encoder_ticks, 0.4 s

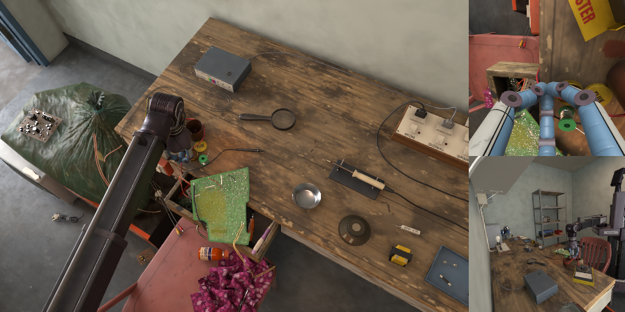R joints -59 230 229 2 -96 42, 490 752 32, -8 -8 -99, 95 29 -10, 0, tips 0 -6 148, 7 3 147, -8 5 148. Torso joints 577. Camera 631 169 1059, 2 47 -88, 97 -22 -10
1374,230,229,2065,951,2530,0,0,-6,148,7,3,147,-8,5,148,577

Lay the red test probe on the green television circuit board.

1374,230,229,2065,951,2530,0,0,5,143,-3,-2,141,5,-3,141,567
